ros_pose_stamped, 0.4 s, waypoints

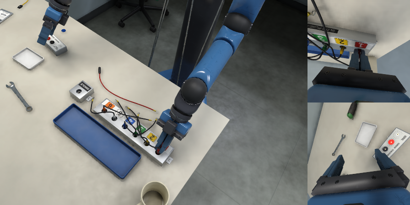R 502 -384 130, 54 -21 -82, -75 -56 -35, 94. L 592 219 52, 59 -4 -81, 6 100 0, 8. Camera 905 326 779, -51 -26 -82, -56 83 9
right_pose: {position: {x: 0.5024, y: -0.3842, z: 0.1301}, orientation: {x: -0.831, y: 0.466, z: -0.300, w: 0.041}}
right_gripper: {position: 0.0940}
left_pose: {position: {x: 0.5921, y: 0.2191, z: 0.0521}, orientation: {x: 0.029, y: 0.950, z: -0.009, w: 0.311}}
left_gripper: {position: 0.0081}

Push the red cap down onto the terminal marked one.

right_pose: {position: {x: 0.5028, y: -0.3844, z: 0.1300}, orientation: {x: -0.831, y: 0.466, z: -0.300, w: 0.041}}
left_pose: {position: {x: 0.5874, y: 0.2187, z: 0.0521}, orientation: {x: 0.031, y: 0.988, z: -0.005, w: 0.149}}
left_gripper: {position: 0.0000}
